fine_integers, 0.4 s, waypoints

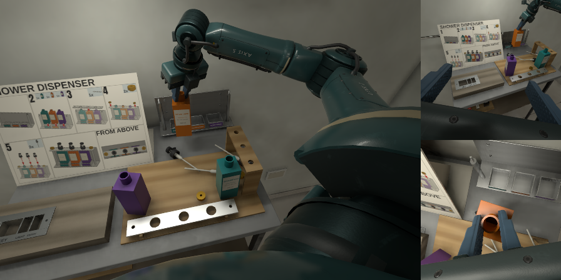R 542 -315 228, 40 -1 -92, -6 -100 -2, 23. L 262 330 405, 62 -72 -32, -79 -59 -18, 110. Base. Head -40 44. Camera 92 -53 538, 55 -46 -69, -64 -77 0
54181,-31510,22772,-30686,900,-6451,2305,26154,33042,40519,19704,-11437,15437,11000,0,0,0,-6992,7663

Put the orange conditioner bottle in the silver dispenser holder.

55739,-38644,20407,-30536,-496,-6482,48,26159,33045,40514,19709,-11438,15435,11000,-4,-3,-1,-6990,7662
